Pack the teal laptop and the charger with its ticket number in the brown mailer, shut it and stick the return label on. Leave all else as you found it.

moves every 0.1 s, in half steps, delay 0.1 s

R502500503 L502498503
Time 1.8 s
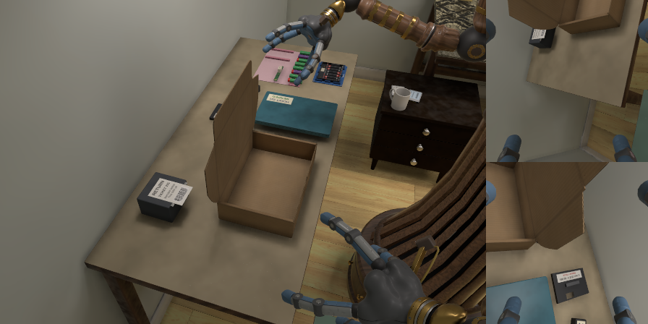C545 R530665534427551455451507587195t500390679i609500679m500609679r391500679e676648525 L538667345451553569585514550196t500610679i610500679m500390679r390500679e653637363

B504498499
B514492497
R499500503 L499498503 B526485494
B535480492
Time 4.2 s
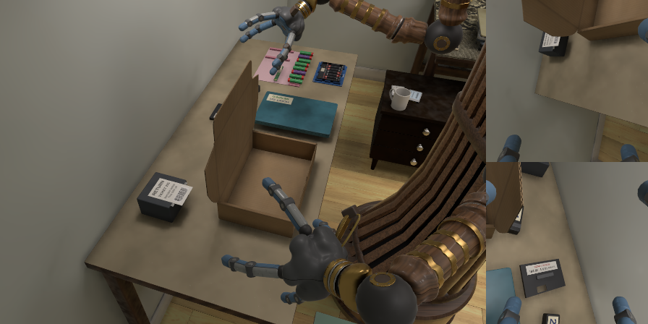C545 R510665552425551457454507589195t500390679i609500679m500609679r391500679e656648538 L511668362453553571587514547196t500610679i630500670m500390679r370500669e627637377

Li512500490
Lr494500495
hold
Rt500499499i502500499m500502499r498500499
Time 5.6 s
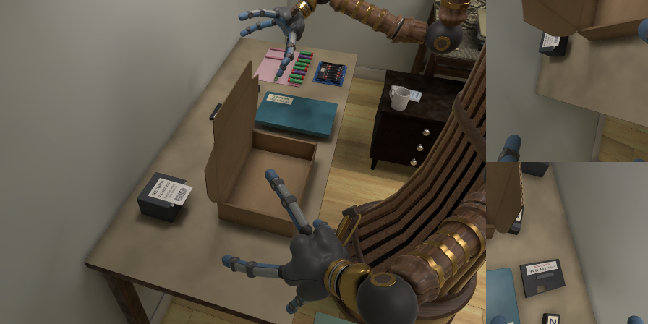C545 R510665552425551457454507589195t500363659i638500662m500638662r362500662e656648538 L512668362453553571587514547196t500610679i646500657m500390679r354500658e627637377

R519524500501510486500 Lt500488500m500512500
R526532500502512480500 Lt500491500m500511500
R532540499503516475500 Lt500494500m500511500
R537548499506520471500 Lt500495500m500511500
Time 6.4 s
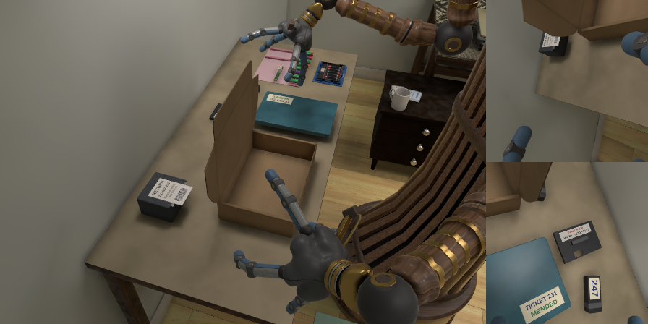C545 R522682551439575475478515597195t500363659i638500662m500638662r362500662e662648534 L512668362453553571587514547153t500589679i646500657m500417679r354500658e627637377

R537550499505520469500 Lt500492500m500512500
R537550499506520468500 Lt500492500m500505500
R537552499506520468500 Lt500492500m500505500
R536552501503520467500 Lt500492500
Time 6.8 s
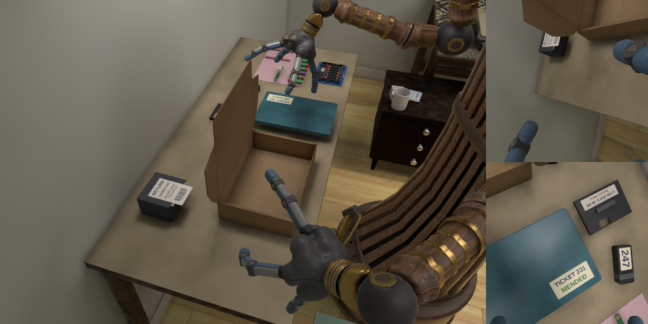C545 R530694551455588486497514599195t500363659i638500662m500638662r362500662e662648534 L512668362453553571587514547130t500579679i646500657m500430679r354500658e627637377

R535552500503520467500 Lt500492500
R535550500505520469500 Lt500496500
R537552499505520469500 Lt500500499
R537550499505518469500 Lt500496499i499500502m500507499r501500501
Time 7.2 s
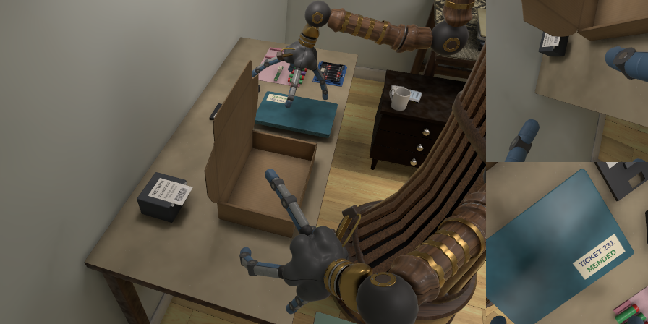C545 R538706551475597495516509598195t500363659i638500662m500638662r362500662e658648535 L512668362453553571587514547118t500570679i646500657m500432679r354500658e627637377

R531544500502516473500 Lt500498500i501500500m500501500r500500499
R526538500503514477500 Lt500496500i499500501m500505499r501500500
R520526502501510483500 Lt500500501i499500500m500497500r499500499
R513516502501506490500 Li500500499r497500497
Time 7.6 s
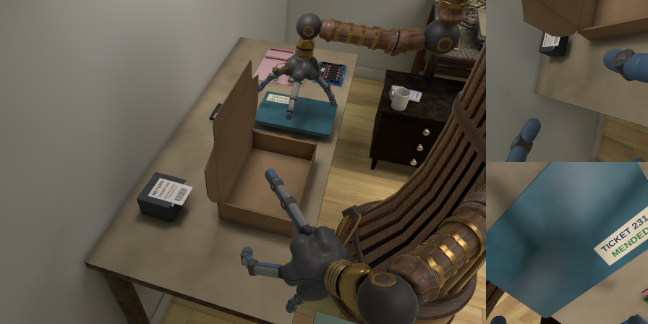C545 R546716551495600500530502595195t500363659i638500662m500638662r362500662e653649537 L512668362453553571587514547112t500567679i646500657m500436679r357500660e627637377

R508508502 Lt500501500i503500497r497500497
Li503500497r495500496
R501498502500500500500 Lr497500497
hold
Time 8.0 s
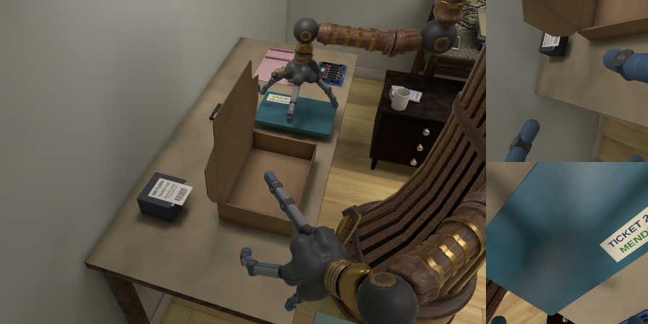C545 R547718551499600500532500595195t500363659i638500662m500638662r362500662e651649538 L512668362453553571587514547115t500568679i641500662m500433679r358500661e627637377

Li503500497r496500496
Li506500494r497500497
R502500503 L502496503r497500497
L503496505r497500497
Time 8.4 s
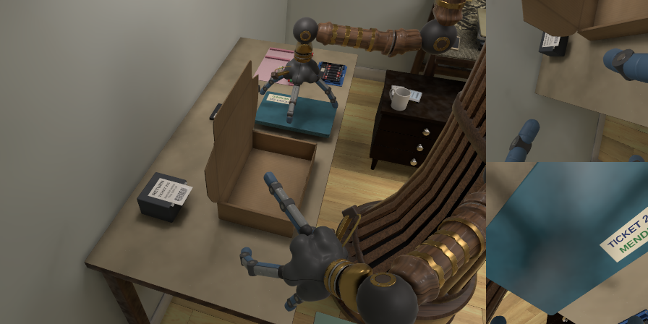C545 R547718551500600501533500595195t500363659i638500662m500638662r362500662e651649538 L512668362453553571587514547115t500568679i639500663m500433679r359500662e627637377

L503496505r497500497
Lr497500497
Lr494500494
Lr493500494
R502502503
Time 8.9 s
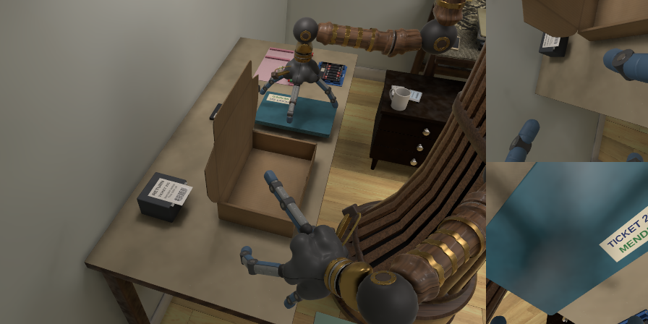C545 R547718551500600501533500595195t500363659i638500662m500638662r362500662e651649538 L512667363453553571587514547115t500568679i640500663m500433679r361500664e627637377

R502508503 Lr496500497
R503518501 Lr497500497
R503530501
R504538502
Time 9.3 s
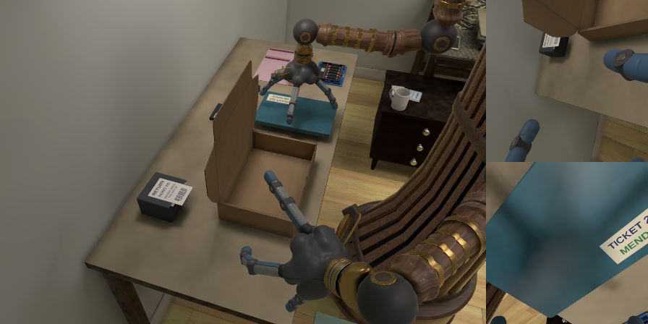C545 R547721551500600501533500595195t500363659i638500662m500638662r362500662e651649538 L512667363453553571587514547115t500568679i640500663m500433679r356500659e627637377

R502540503
R501534502
R501524502
R501514502
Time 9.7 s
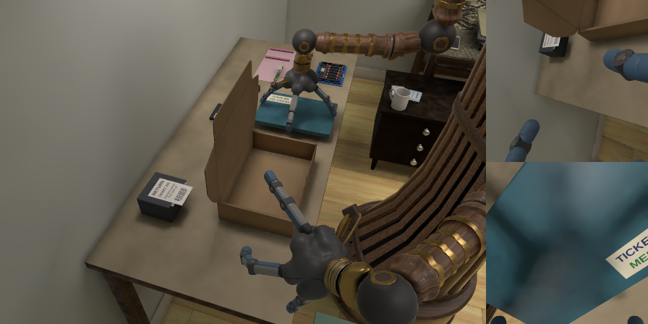C545 R547729551500600500533500595195t500363659i638500662m500638662r362500662e651649538 L512667363453553571587514547115t500568679i640500663m500433679r354500657e627637377

hold
hold
hold
Rt500503503i501500499m500497502r499500499
Rt500511510i503500499m500488508r497500499
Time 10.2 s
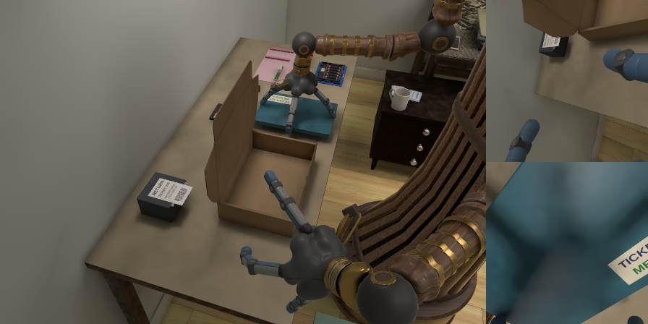C545 R547731551500600501532500595195t500363659i638500662m500638662r362500662e650649538 L512667363453553571587514547115t500568679i640500663m500433679r354500657e627637377

Rt500521516i506500497m500479514r494500497
Rt500524515i502500500m500476514r498500500
Rt500518510i501500500m500482510r499500500
Ri503500498r497500498
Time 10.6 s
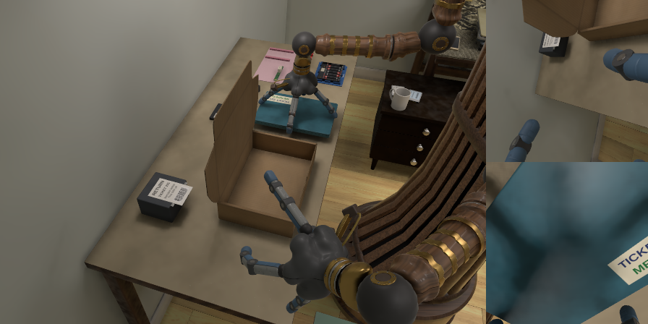C545 R547731551500600501532500595195t500383674i643500659m500620674r357500659e651649538 L512667363453553571587514547115t500568679i640500663m500433679r354500657e627637377

hold
Rt500499501
Rt500501500m500497500
Rt500504500m500495500
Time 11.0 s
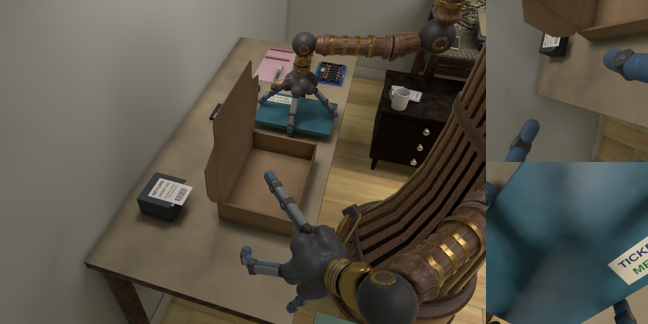C545 R547731551500600500532500595195t500392679i646500657m500610679r354500657e651649538 L512667363453553571587514547115t500568679i640500663m500433679r354500657e627637377

Rm500495500
Rt500500501m500499500
Rt500511504i497500503m500483505r503500503
Rt500525505i493500506m500464506r507500506
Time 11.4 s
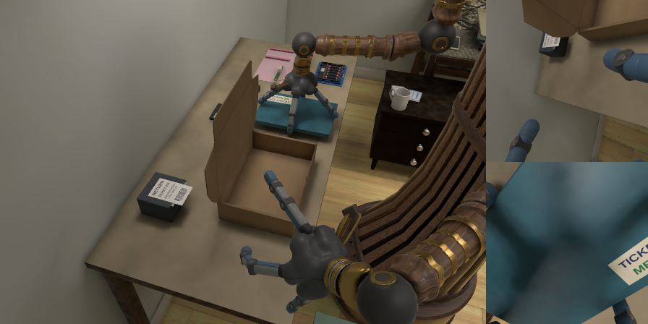C545 R547731551500600501532500595194t500393679i646500657m500607678r354500657e651649538 L512667363453553571587514547115t500568679i640500663m500433679r354500657e627637377

Rt500536504i493500506m500447504r507500506
R503498501i492500506r508500506
R504494502t500535504i492500506m500447503r508500506
R505484501i492500506r508500506
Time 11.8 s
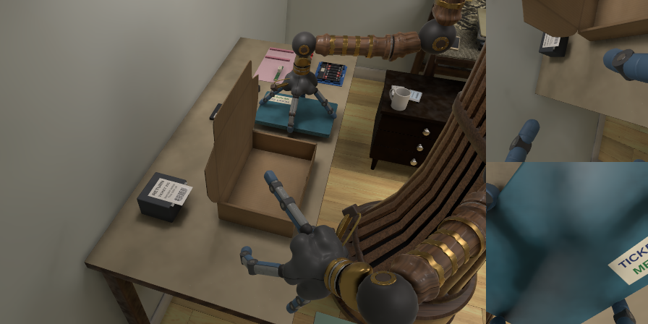C545 R547731551500600501533500595189t500396680i639500663m500605679r360500663e651649538 L512667363453553571587514547115t500568679i640500663m500433679r354500657e627637377

R506470499500496500500i492500506r508500506
R511452495500492500500
R517436490500490500500
R522434482500486500500
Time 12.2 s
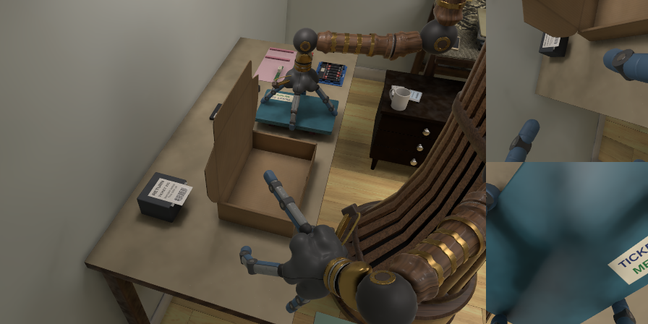C545 R549726551500600500530500595189t500396680i637500665m500605679r362500665e652649538 L511667363453553571587514547115t500568679i640500663m500433679r354500657e627637377

R521440473500480500500
R520452460500476500500
R518464449500472500500
R514474442500466500500
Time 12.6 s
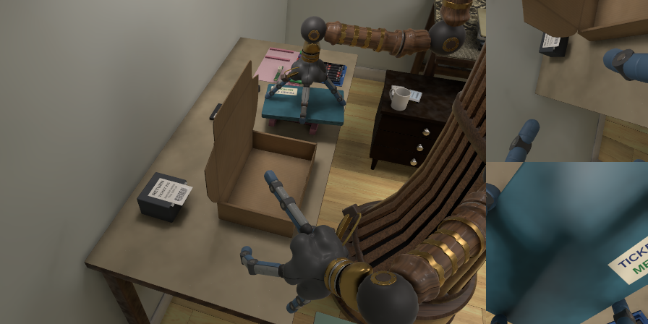C545 R553714544499600500516500599189t500396680i637500665m500605679r362500665e657648536 L512667363453552571587514547115t500568679i640500663m500433679r354500657e627637377

R512480436499464498500
R512482432499464498500
R512482432498464501500
R509482431498464501500
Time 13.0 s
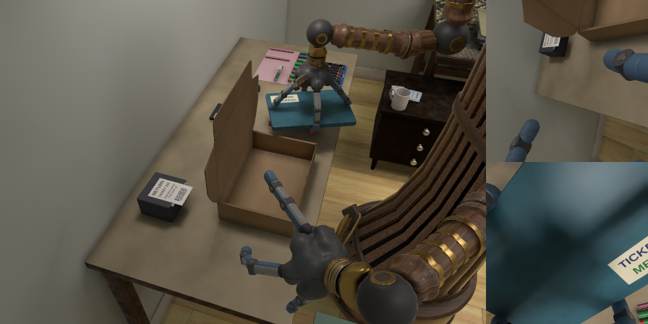C545 R555711530500600501489499599189t500396680i637500665m500605679r362500665e660648535 L512667363453553571587514547115t500568679i640500663m500433679r354500657e627637377

R504482430499464498500
R494484429499464498500i492500506r508500506
R486488427497464499500
R476488423496464500500
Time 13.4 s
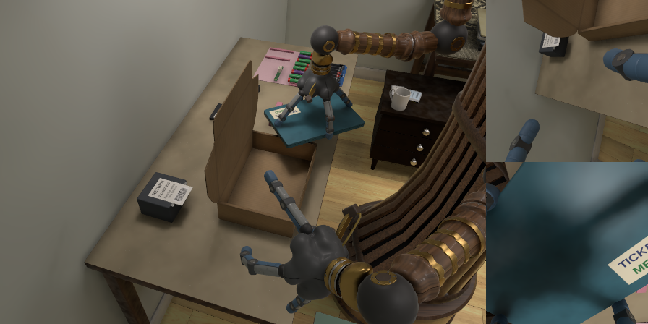C545 R556709514500600501462500592189t500396680i637500665m500605679r362500665e657648536 L512667363453553571587514547115t500568679i640500663m500433679r354500657e627637377

R471488422495464499500
R465488420496464498500
R465490420496464498500
R465490420495464499500
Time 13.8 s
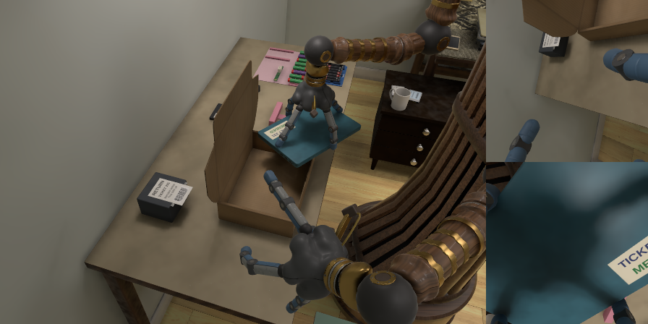C545 R550708497502600499438502578189t500396680i637500666m500604679r362500665e644648537 L512667363453553571587514547115t500568679i640500663m500433679r354500657e627637377

R465490423495464499500
R461490425495466499500
R459490429493468497500
R453492435493470493500
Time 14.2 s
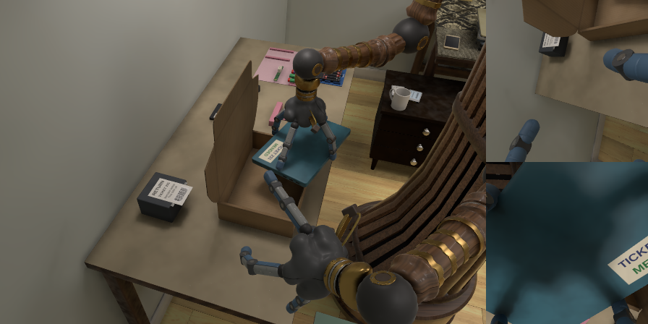C545 R541708479505600498419505558189t500396680i637500666m500605679r362500665e626646536 L512667363453553571587514547115t500568679i640500663m500433679r354500657e627637377

R450494441492474491500e394464488
R454494451492478491500
R458496462492482491500
R470494474493486493500
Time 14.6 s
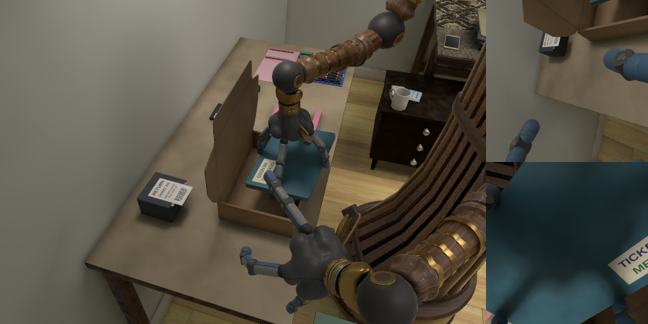C545 R531708465512599497409512540189t500396680i637500666m500605679r362500665e605639533 L511667363453553571587514547115t500568679i640500663m500433679r354500657e627637377

R481490484493492497500
R493490493
R500490500498500501500
hold
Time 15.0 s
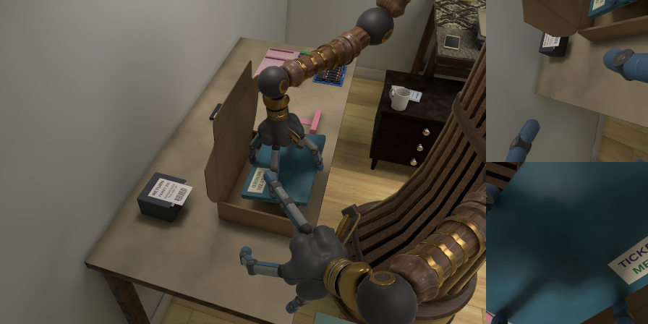C545 R527709460516598494407517532189t500396680i637500666m500605679r362500665e597635530 L511667363453553571587514547115t500568679i640500663m500433679r354500657e627637378

hold
hold
hold
R500496504499500498500
R500502504
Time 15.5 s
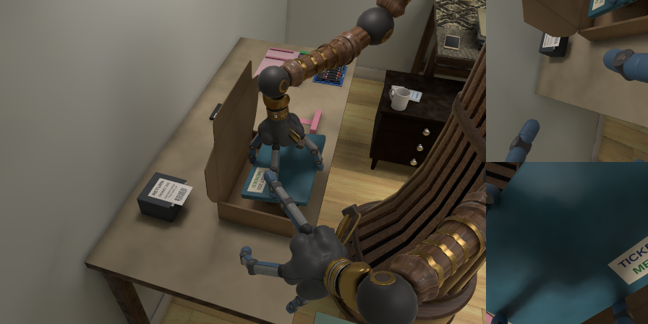C545 R527709460516599494407517532189t500396680i637500666m500605679r362500665e597635530 L512667363453553571587514547115t500568679i640500663m500433679r354500657e627637377

R501510506498500497500
R501516506496500493500
R499520505496500490500
R500524507495502489500
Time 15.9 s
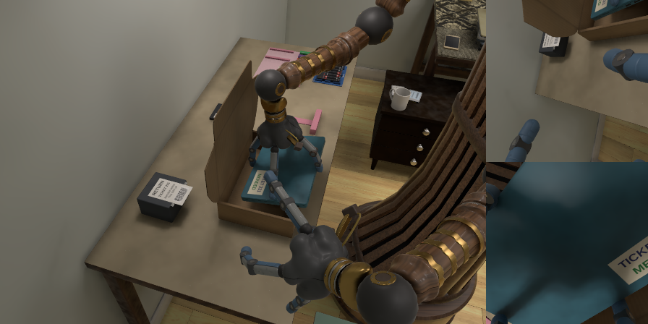C545 R527712461520598493408521532189t500396680i637500666m500605679r362500665e596634530 L512667363453553571587514547115t500568679i640500663m500433679r354500657e627637377

R501524506494502487500
R499520505494500487500
R498516504495500489500
R499512503495500489500t500534504m500445503r509500506
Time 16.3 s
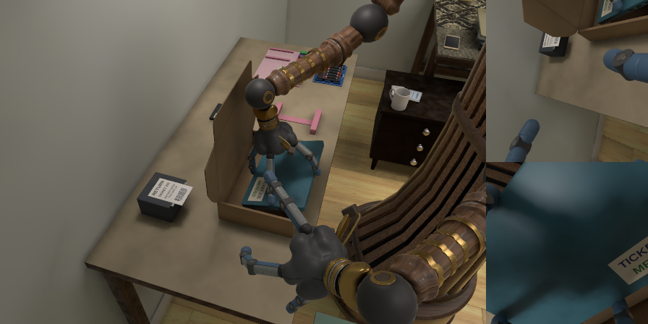C545 R527719462529595490410531532189t500396680i637500666m500605679r362500665e590631528 L511667363453553571587514547115t500568679i640500663m500433679r354500657e627637377

R501510502495500489500
R500508504495500491500
R502504503496500493500
R501500502
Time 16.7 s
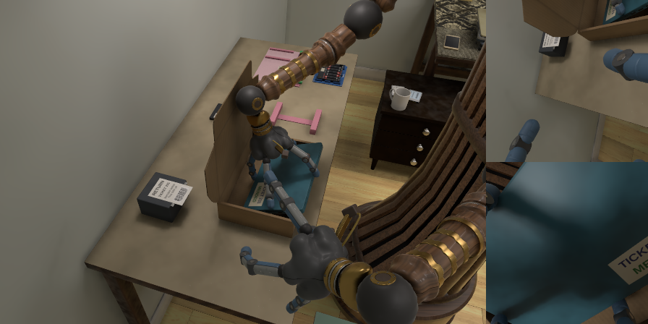C545 R527724462537592487413540531189t500396680i637500666m500605679r362500665e585627525 L512667363453553571587514547115t500568679i640500663m500433679r354500657e627637377

R501498502499500498500
R502496503499500498500
hold
R502494503
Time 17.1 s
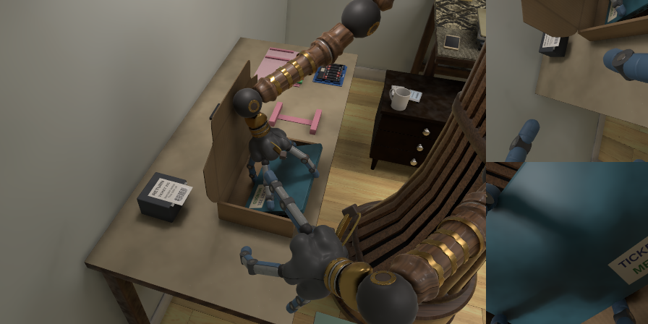C545 R527725462540591486415542530189t500396680i637500666m500605679r362500665e583625523 L512667363453553571587514547115t500568679i640500663m500433679r354500657e627637377

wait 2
R504498502t500517503i497500502m500472505r504500503
Rt500499500i501500500m500500501r500499500
Rm500501500r501500500
Rt500499500i499500501m500501500r501500500
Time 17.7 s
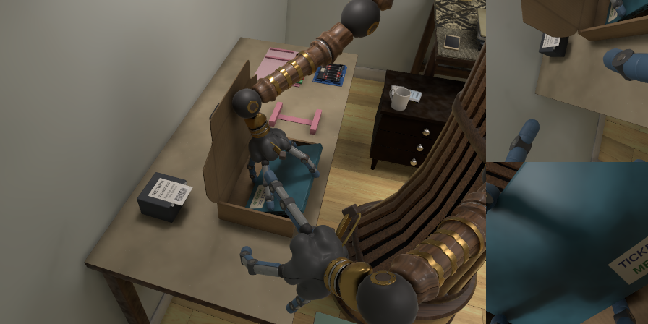C545 R527725462541590486415543530193t500395680i637501665m500607679r362500664e582624523 L512667363453553571587514547115t500568679i640500663m500433679r354500657e627637377

Rt500498500m500500501
Rr499500500
hold
hold
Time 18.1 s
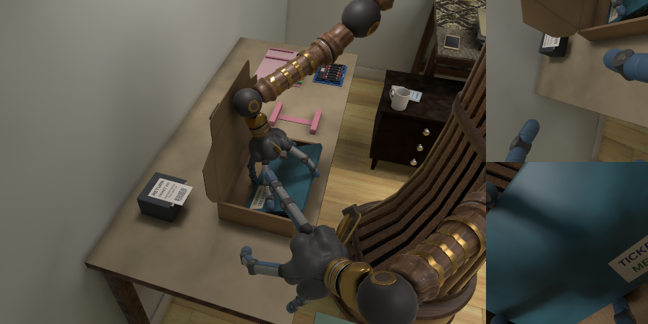C545 R527725462540591486414542530195t500392680i637501666m500609679r361500664e583625523 L512667363453553571587514547115t500568679i640500663m500433679r354500657e627637377

R502498503501500502500
R501494502502500503500m500499500
R503488501504500510500
R504482500505498516500
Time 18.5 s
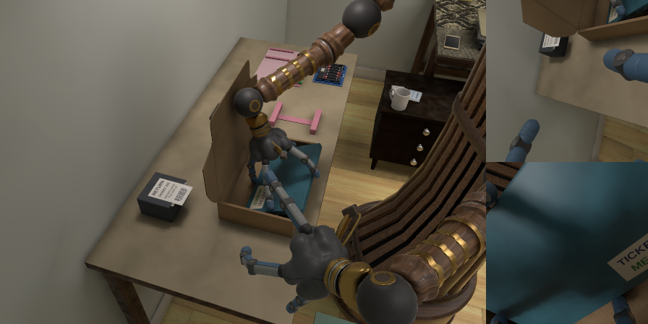C545 R526724462538592487414540531195t500392680i637500666m500608680r362500665e583625523 L512667363453553571587514547115t500568679i640500663m500433679r354500657e627637377

R506478499506498522500t500499500i502500498r498500499
R505472497508498525500i506500495m500501500r495500496
R507472496509494530500i507500494m500502499
R506470491508492533500t500499499i507500494r495500496
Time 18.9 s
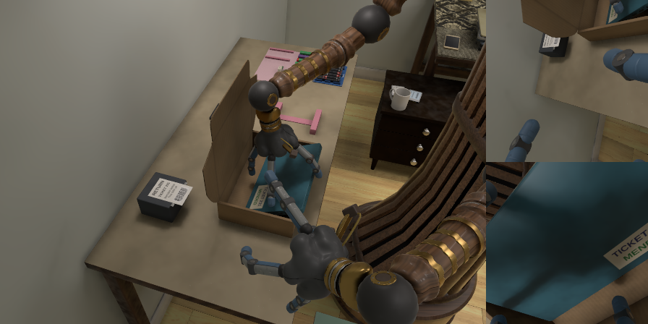C545 R526719461521597492408523531195t500391679i640500663m500608680r360500663e593632528 L512667363453552571587514547115t500568679i640500663m500433679r354500657e627637377

R510470489509490534500r496500496
R512470488511490533500r497500497
R512470488509490534500i502500498r497500497
R510472489509490534500
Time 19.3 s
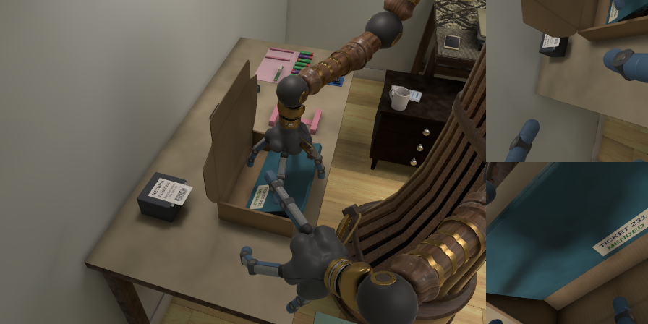C545 R527713459496600500403497524195t500390679i645500659m500610679r356500659e604639531 L512667363453552571587514547115t500568679i640500663m500433679r354500657e627637377

R515474491508488535500
R519476489508488535500
R522478489506488536500
R523482491506488536500
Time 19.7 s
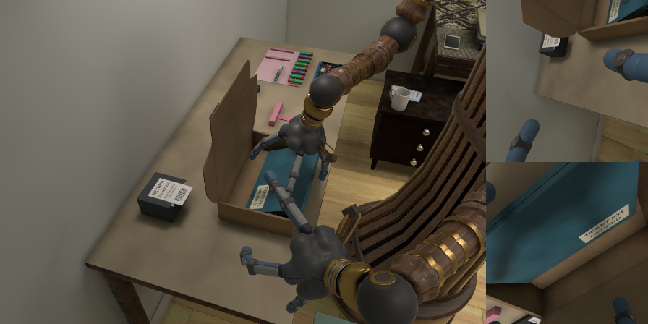C545 R529707456470595504406470515195t500390679i646500657m500610679r354500657e617643532 L512667363453552571587514547115t500568679i640500663m500433679r354500657e627637377

R524484490506488536500
R524482490503488536500
R524484490503488536500
R524486493502488538500
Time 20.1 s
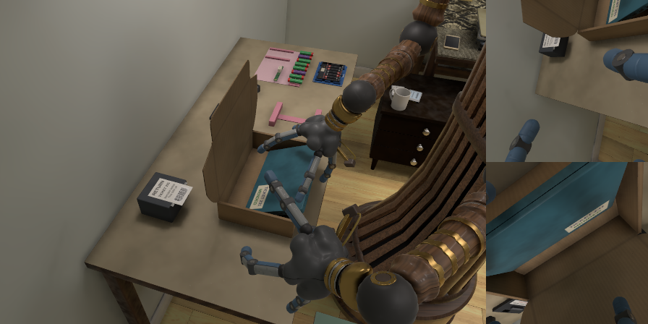C545 R533703453446584502416446506195t500390679i646500657m500610679r354500657e634647533 L512667363453552571587514547115t500568679i640500663m500433679r354500657e627637377

R526490493501488537500
R528492497500488538500
R527494498500488538500e594496501
R526496500499488536500
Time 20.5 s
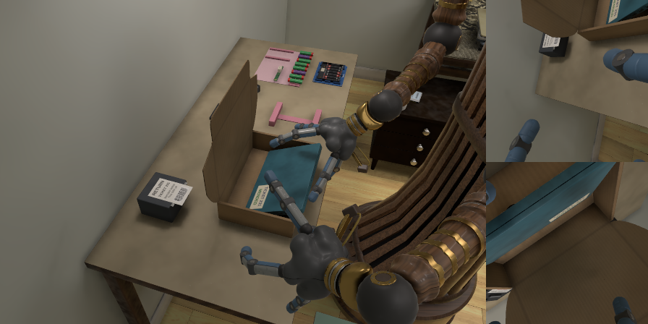C545 R537700451426567497433426499195t500390679i646500657m500610679r354500657e653648534 L512667363453552571587514547115t500568679i640500663m500433679r354500657e627637377

R520496502499488533500
R512496504499490529500
R502498508497492523500
R495500510498494515500
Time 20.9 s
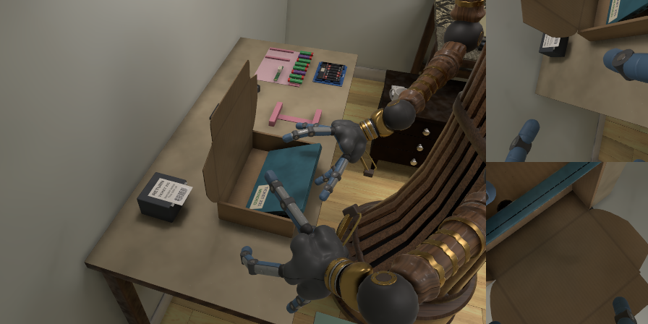C545 R540698451413549490452413494195t500390679i646500657m500610679r354500657e669647535 L512667363453552571587514547115t500568679i640500663m500433679r354500657e627637377

R492498510499496510500
R493498507500498507500
R496500505
hold
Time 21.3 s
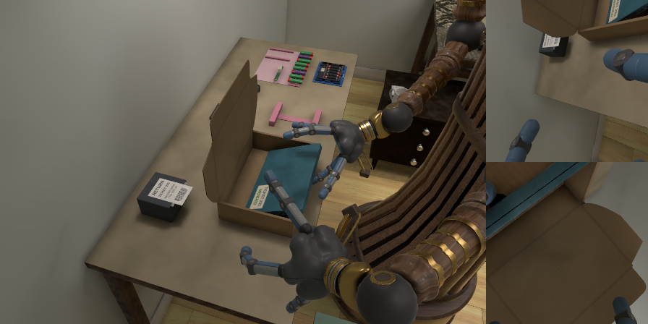C545 R538698452410542487458409494195t500390679i646500657m500610679r354500657e671646536 L512667363453553571587514547115t500568679i640500663m500433679r354500657e627637377

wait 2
Ri498500502r502500502
Ri490500508r510500508
Ri477500515r523500515
Ri469500518r531500518
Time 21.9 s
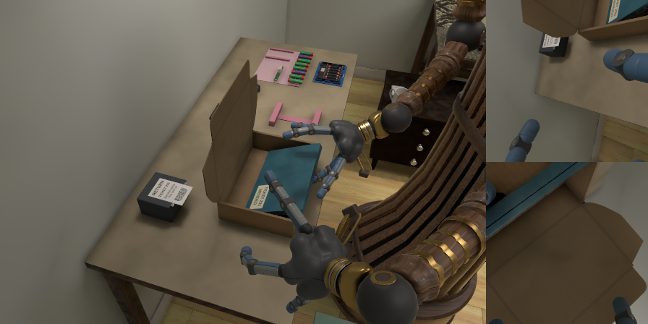C545 R538698453410542487458409494195t500390679i640500662m500610679r360500662e671646536 L512667363453553571587514547115t500568679i640500663m500433679r354500657e627637377

Ri474500513r526500513
hold
Ri493499503r507500503
hold
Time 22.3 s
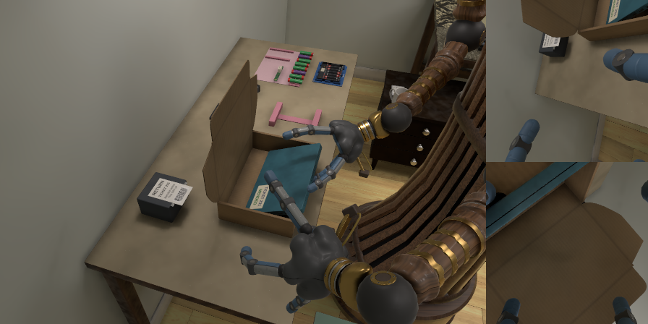C545 R537698453410542487458409494195t500390679i611501678m500610679r389500678e671646536 L512667363453553571587514547115t500568679i640500663m500433679r354500657e627637377

Rr501500501
R503496501
R501494502
R501490502
R500486504
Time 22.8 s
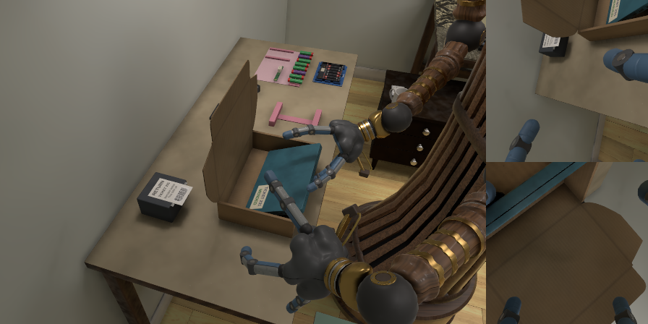C545 R537697452410542487458409494195t500390679i610500679m500610679r390500679e671646536 L512667363453553571587514547115t500568679i640500663m500433679r354500657e627637377

R498484504
R491482505t500501501
R485480509t500504502
R478484511
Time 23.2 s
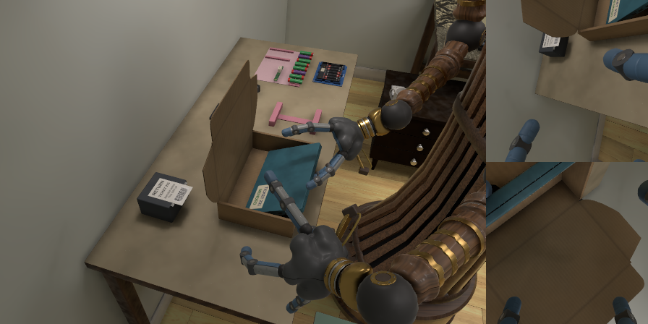C545 R536695453410542487458409494195t500386677i610500679m500610679r390500679e671646536 L512667363453553571587514547115t500568679i640500663m500433679r354500657e627637377

R474490511t500507503
R471496513t500507503
R471500513500500500500t500507503
R470504512501500497500t500507503
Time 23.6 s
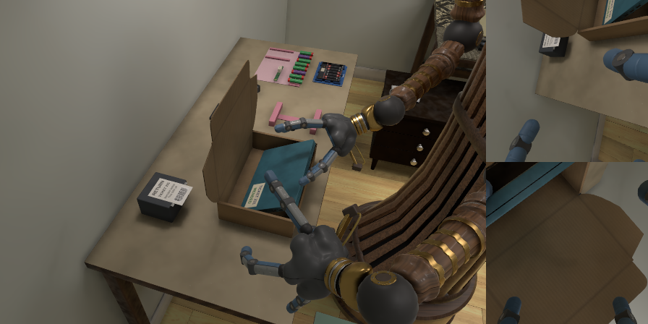C545 R531693455410542487458409494195t500387678i610500679m500610679r390500679e668647536 L512667363453553571587514547115t500568679i640500663m500433679r354500657e627637377

R471508511501500495500t500507502
R475514508502500492500
R477518505503500489500t500506502
R480522503502500485500
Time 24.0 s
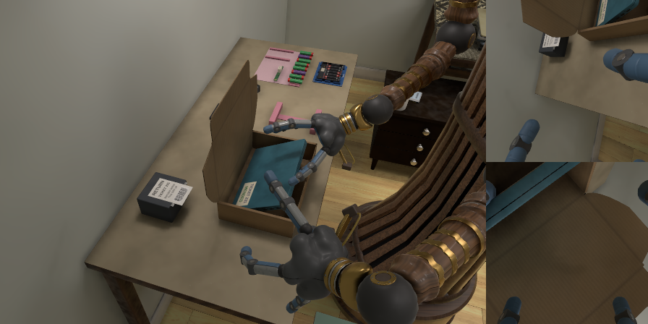C545 R525696457412546488455411494195t500390679i610500679m500610679r390500679e663648535 L512667363453553571587514547115t500568679i640500663m500433679r354500657e627637377

R481526500502498480500
R483528499503498477500
R483526499503500475500t500505501
R485526498503500475500
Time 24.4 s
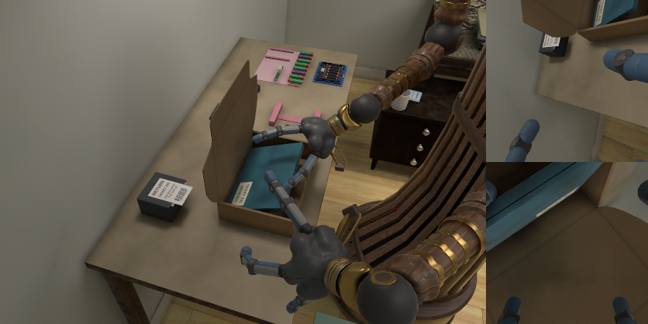C545 R520702456419557489443418492195t500391679i610500679m500610679r390500679e653648535 L512667363453553571587514547115t500568679i640500663m500433679r354500657e627637377

R486524497503498475500t500504501
R488524496503498475500
R489524497503498475500
R487524498504500476500
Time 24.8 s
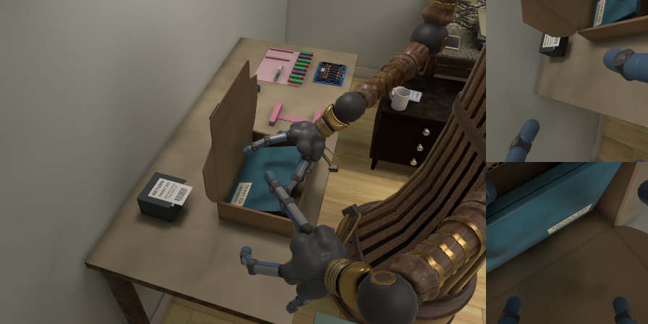C545 R517709456430571490429430491195t500391679i610500679m500610679r390500679e641648535 L512667363453553571587514547115t500568679i640500663m500433679r354500657e627637377

R488522500504500476500
R490522499503500477500
R491522501502498480500
R493520500503498482500t500504501
